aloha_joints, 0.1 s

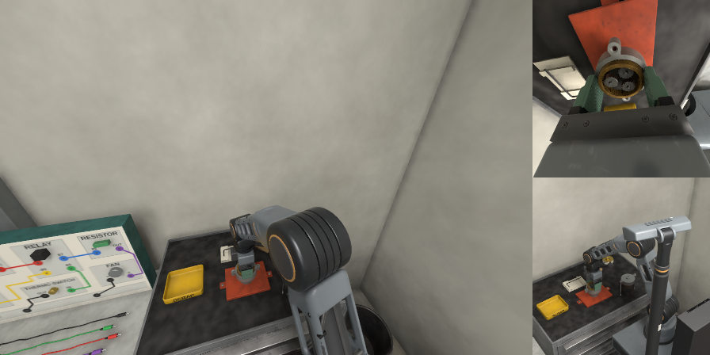R joints -14 21 109 0 50 -76, 470 106 82, -1 0 -100, -100 0 1, 65. Torso joints 575. Base. Camera 28 143 673, 86 -23 -46, -25 -97 0
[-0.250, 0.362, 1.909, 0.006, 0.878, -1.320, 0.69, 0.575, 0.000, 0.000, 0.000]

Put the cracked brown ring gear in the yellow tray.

[-0.252, 0.336, 1.896, 0.006, 0.916, -1.313, 0.58, 0.575, 0.000, 0.000, 0.000]
